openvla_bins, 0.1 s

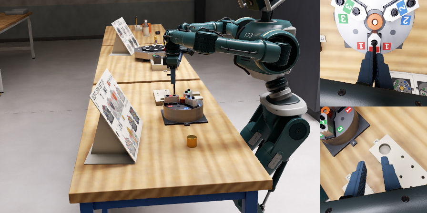R 77 -227 2198, -24 92 -30, -91 -10 41, 26. L 61 -119 1937, 2 95 32, -11 32 -94, 6. Base. Camera 692, -2 -95 -32

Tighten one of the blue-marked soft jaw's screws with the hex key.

128 128 128 128 128 128 60 129 124 126 127 89 115 0 128 128 128
